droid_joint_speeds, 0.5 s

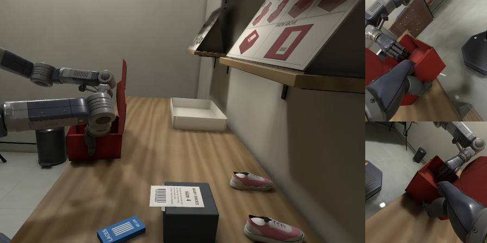R joints 29 63 -61 50 95 -88 -84, 555 -137 826, -1 11 -99, -13 98 12, 2, tips 19 51 117, 21 69 124, 4 68 123, -12 68 121, -27 71 109. L joints 20 67 -66 45 95 -87 -88, 558 89 817, 0 -2 -100, 29 96 -2, 2, tips 19 -42 123, 21 -60 125, 4 -56 123, -12 -53 120, -27 -56 108. Torso joints 518. Base. Camera 606 -908 1193, 30 91 -30, 95 -28 9

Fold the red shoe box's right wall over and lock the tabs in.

[-0.01, -0.03, 0.00, -0.04, -0.01, 0.02, -0.04, 1.00, 0.000, 0.000, 0.000, 0.000, 0.000, 0.000, 0.000, 0.000, 0.000, 0.000, -0.003, 0.000, 0.000, 0.000, 0.000, -0.01, 0.00, 0.00, -0.01, 0.00, 0.00, 0.00, 1.00, 0.000, 0.000, 0.000, 0.000, 0.000, 0.000, 0.000, 0.000, 0.000, 0.000, 0.000, 0.000, 0.000, 0.000, 0.000, -0.001, 0.000, 0.000, 0.000]
